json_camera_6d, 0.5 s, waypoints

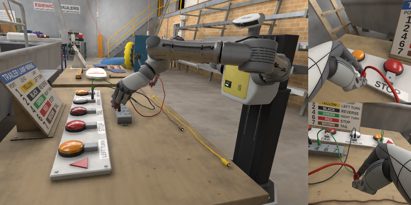R -16 -118 1259, -8 98 -16, -100 -8 -2, 2, tips 16 37 135, 17 61 136, 7 49 68, -11 46 60. L -141 5 776, -49 77 41, 46 -17 87, 1, tips 16 -37 135, 20 -61 136, 7 -49 68, -11 -47 60. Base. Camera 370, 5 -96 -29
{"right": {"position": [-0.016, -0.118, 1.259], "rotation": [0.037, -0.159, -0.987, -0.996, -0.080, -0.025], "gripper": 0.002, "thumb": [0.016, 0.037, 0.135], "index": [0.017, 0.061, 0.136], "middle": [0.007, 0.049, 0.068], "ring": [-0.011, 0.046, 0.060]}, "left": {"position": [-0.141, 0.005, 0.776], "rotation": [-0.741, -0.613, 0.274, 0.465, -0.173, 0.869], "gripper": 0.001, "thumb": [0.016, -0.037, 0.135], "index": [0.020, -0.061, 0.136], "middle": [0.007, -0.049, 0.068], "ring": [-0.011, -0.047, 0.060]}, "base": [0.000, 0.000, 0.000]}

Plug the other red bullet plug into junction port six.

{"right": {"position": [0.002, -0.099, 1.216], "rotation": [0.002, -0.339, -0.941, -0.998, -0.059, 0.019], "gripper": 0.000, "thumb": [0.017, 0.047, 0.132], "index": [0.018, 0.050, 0.132], "middle": [0.007, 0.049, 0.068], "ring": [-0.011, 0.046, 0.061]}, "left": {"position": [-0.192, 0.026, 0.791], "rotation": [-0.701, -0.700, 0.135, 0.405, -0.235, 0.884], "gripper": 0.000, "thumb": [0.022, -0.058, 0.128], "index": [0.021, -0.040, 0.127], "middle": [0.007, -0.049, 0.068], "ring": [-0.011, -0.046, 0.060]}, "base": [0.000, 0.000, 0.000]}
